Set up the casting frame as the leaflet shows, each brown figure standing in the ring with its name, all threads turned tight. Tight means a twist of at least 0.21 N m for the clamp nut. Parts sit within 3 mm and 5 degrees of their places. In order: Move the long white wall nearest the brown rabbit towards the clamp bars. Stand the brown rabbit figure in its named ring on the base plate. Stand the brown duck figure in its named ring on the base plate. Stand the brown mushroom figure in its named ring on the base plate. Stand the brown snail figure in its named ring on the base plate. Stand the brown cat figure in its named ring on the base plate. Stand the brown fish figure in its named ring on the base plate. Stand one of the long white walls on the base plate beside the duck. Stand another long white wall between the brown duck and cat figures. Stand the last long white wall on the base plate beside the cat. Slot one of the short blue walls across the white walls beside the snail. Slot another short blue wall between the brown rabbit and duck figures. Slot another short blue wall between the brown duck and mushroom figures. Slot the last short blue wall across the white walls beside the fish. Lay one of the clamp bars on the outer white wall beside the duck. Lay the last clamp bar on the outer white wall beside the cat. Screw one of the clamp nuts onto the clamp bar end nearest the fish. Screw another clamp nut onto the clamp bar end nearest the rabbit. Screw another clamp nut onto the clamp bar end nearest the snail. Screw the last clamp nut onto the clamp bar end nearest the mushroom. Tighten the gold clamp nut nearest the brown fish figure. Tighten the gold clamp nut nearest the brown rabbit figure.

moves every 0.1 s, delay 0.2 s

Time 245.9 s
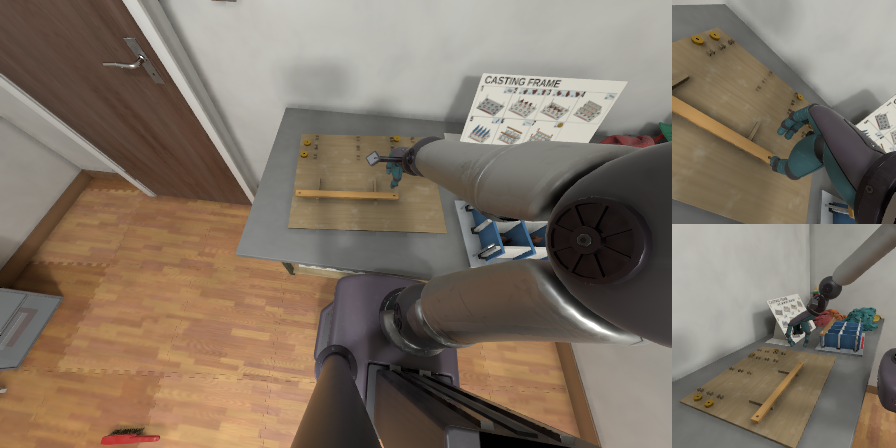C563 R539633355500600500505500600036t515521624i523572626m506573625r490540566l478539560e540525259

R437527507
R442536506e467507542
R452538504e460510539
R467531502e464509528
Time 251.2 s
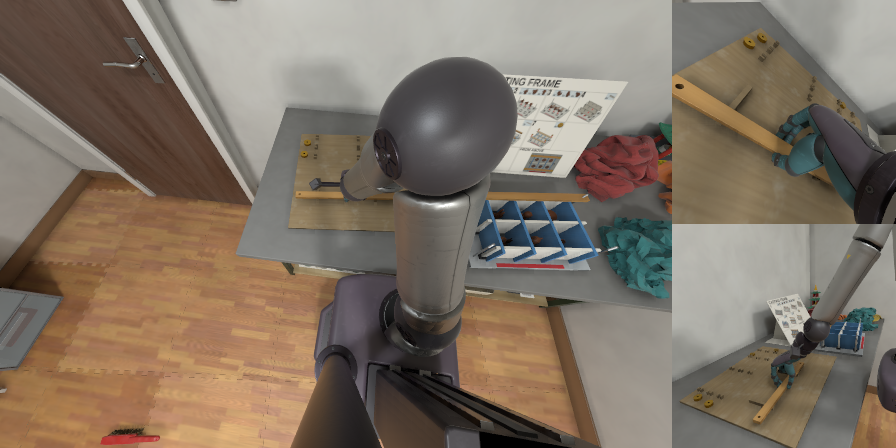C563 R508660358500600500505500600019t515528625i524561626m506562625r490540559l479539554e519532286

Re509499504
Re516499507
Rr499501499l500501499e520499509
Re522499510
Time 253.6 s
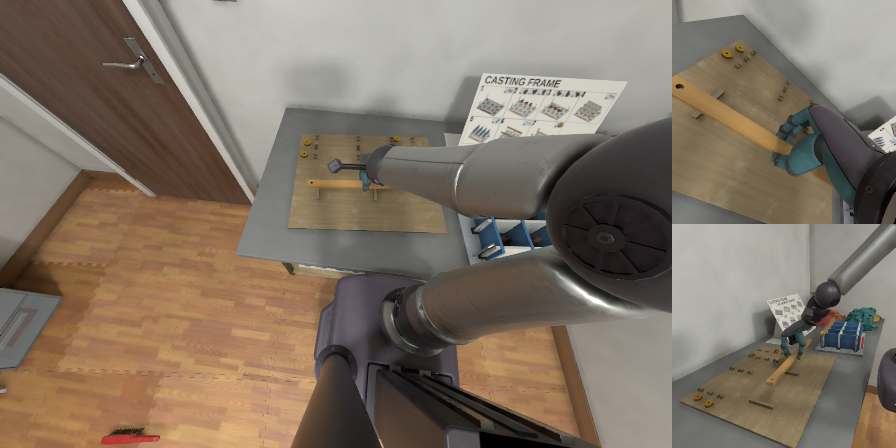C563 R522636352500600500505500600019t515528625i524561626m506562625r490543556l478542551e542525263

R545479482500499500500
R558484476e498505464
R571491471
R580496467
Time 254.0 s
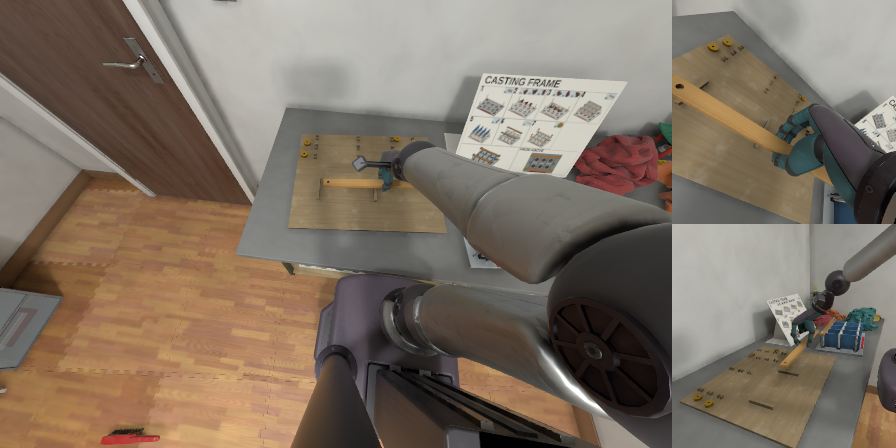C563 R536629347500600500506500600019t515528625i524561626m506562625r490543556l478542551e536525249

R584498466
R586499465
R586500464
R587500464
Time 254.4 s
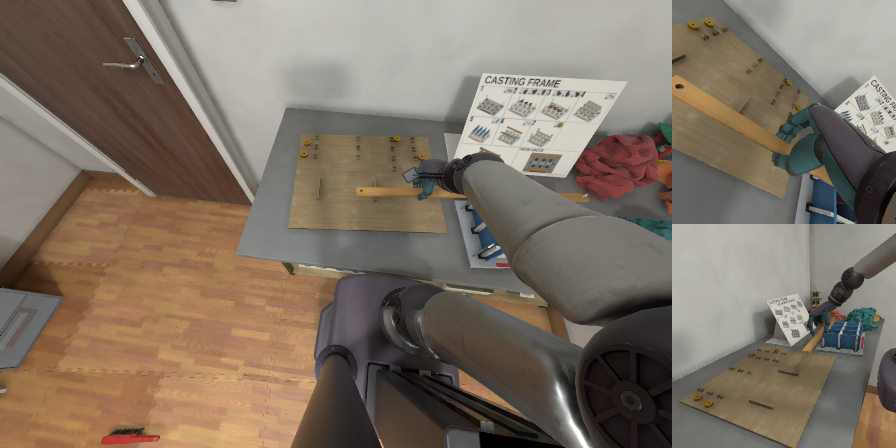C563 R560627337500600500505500600019t515528625i524561626m506562625r490543556l478542551e537527241

R587500464
R587500465499499499500
R587500465
R587500465
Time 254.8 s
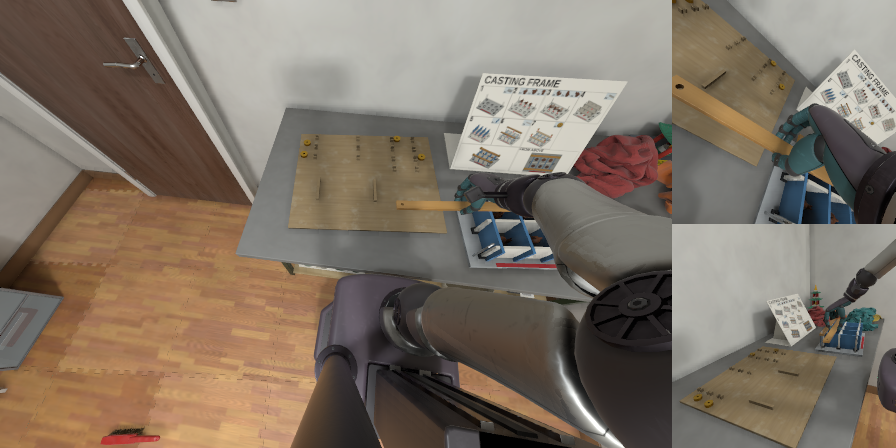C563 R586627326499600500505500600019t515528625i524561626m506562625r490543556l478542551e538526244

R587499465e533509589
R587499465
R585500465
R579501467
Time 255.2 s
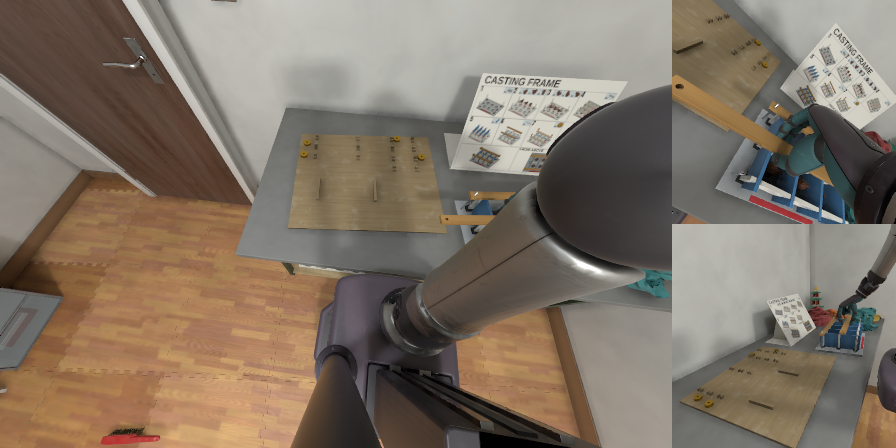C563 R613627314500600499504501600019t515528625i524561626m506562625r490543556l478542551e543525269

R568504471
R551510477
R534516484e539520517
R518518491e526515512
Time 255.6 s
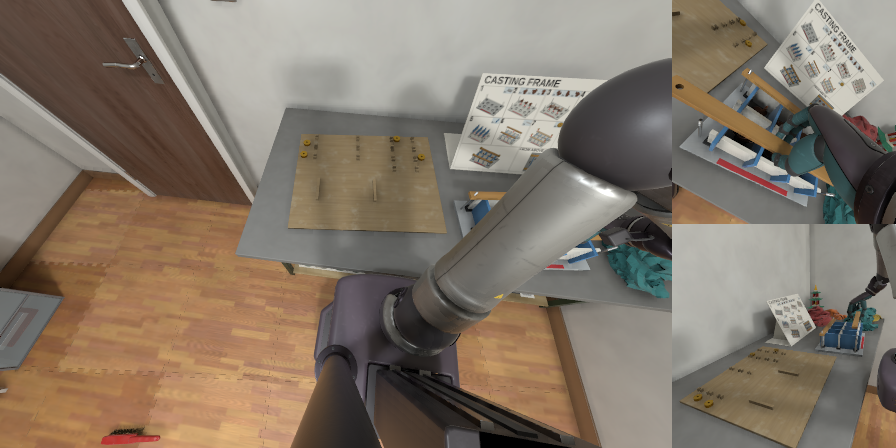C563 R637627304500600499504501600019t515528625i524561626m506562625r490543556l478542551e561533288

R508516496
hold
hold
hold
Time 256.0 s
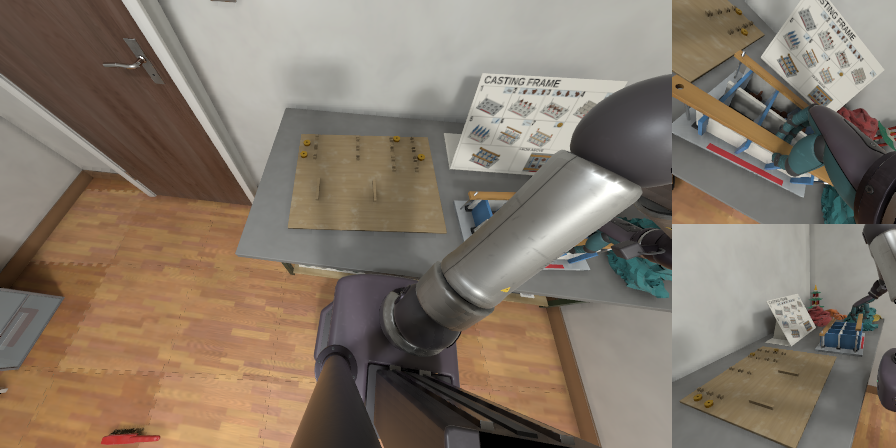C563 R644633301500600500504500600019t515528625i524561626m506562625r490543556l478542551e572538292

R499500499
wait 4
R498499500
hold
hold
Rt502520494i499490497
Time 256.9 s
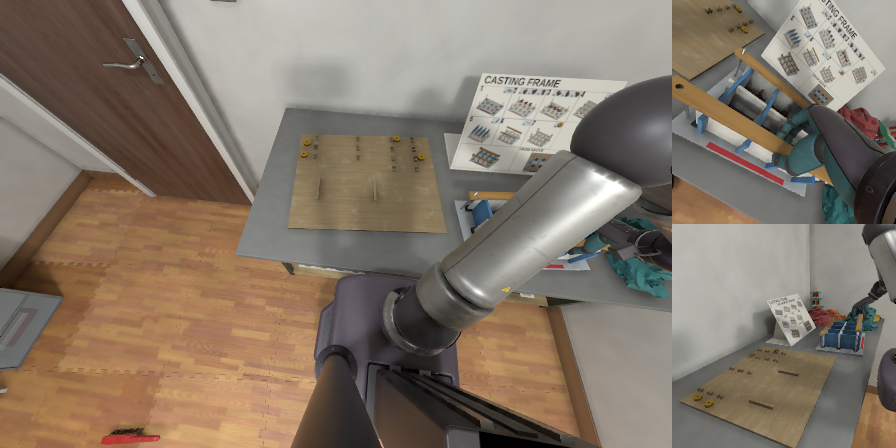C563 R644633301500600499504501600019t515528625i524561626m506562625r490543556l478542551e572539292

hold
hold
hold
hold
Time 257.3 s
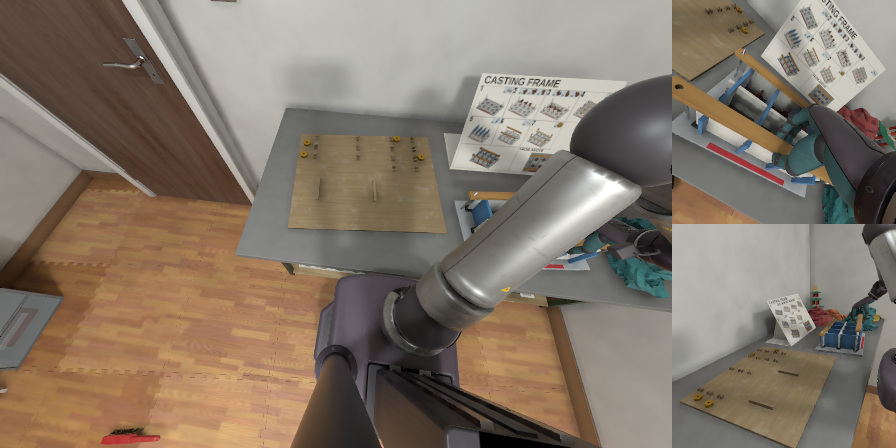C563 R643633301500600499504501600019t515528625i524561626m506562625r490543556l478542551e572538292

hold
R499503500500501500500
R499505501500503500500
R498505501
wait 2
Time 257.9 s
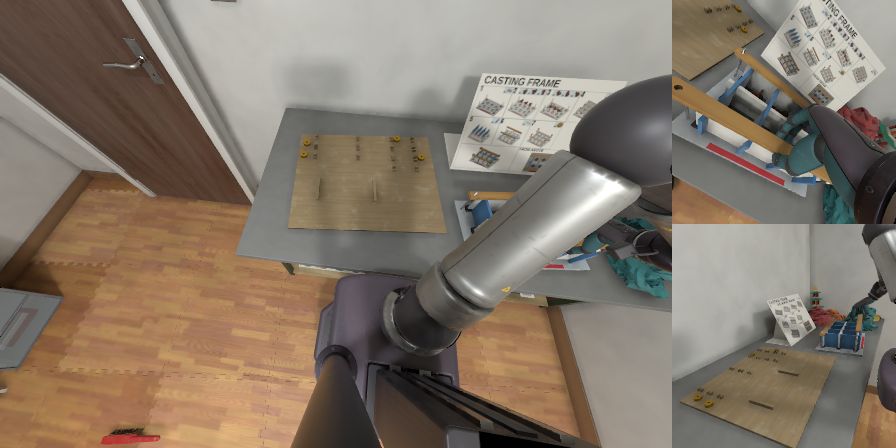C563 R643634302500600499505501600019t515528625i524561626m506562625r490543556l478542551e572539292

hold
hold
R500500500499501500500
R500500500498501500500
hold
